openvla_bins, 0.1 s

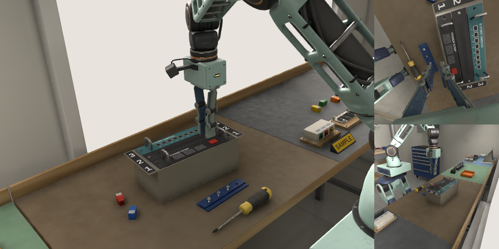R 50 8 993, 6 90 44, -57 -33 75, 17. Base. Camera 639, -6 -90 -44

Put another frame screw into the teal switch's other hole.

128 146 121 128 128 128 32 128 128 128
